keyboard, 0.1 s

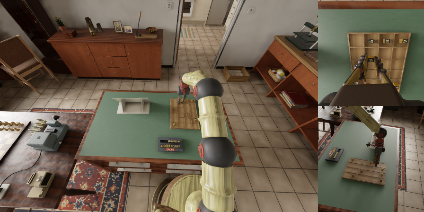R 201 868 685, 0 100 0, 100 0 1, 19. Base. Camera 943, 0 81 59, 100 0 0

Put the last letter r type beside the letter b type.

> a9 r3 s22 e6 x6
